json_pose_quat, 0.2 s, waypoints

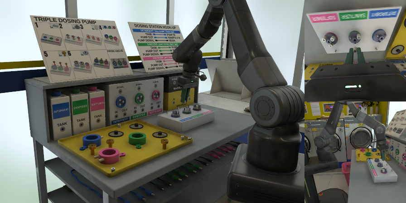R 473 -400 116, 16 -6 -98, 33 94 0, 12. Base. Camera 93 826 418, 40 -88 -24, -91 -42 1
{"arm": {"position": [0.473, -0.400, 0.116], "rotation": [0.085, 0.166, 0.982, -0.015], "gripper": 0.012}, "base": [0.000, 0.000, 0.000]}

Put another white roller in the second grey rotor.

{"arm": {"position": [0.471, -0.399, 0.103], "gripper": 0.000}}
